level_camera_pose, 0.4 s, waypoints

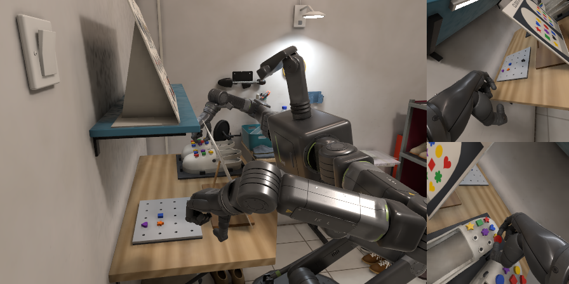R -57 392 1270, -2 100 -1, -79 -2 -62, 7, tips 17 29 107, 18 60 108, 7 44 66, -10 42 59, -21 41 53. L -18 385 593, -19 96 19, 66 27 -70, 23, tips 16 -20 106, 16 -73 107, 6 -44 74, -10 -40 66, -21 -39 59. Base. Camera 514, 0 29 96, 100 1 0
R486598567498600499421498438007t500500500i500500500m500500500r500500500l500500500 L496596398481596519566527430023t500500500i500500500m500500500r500500500l500500500 B500500500

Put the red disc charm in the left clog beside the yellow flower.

R486605567498600499421498438004t500501499i501496498r501499501 L495596398481596519566527430023t501501500
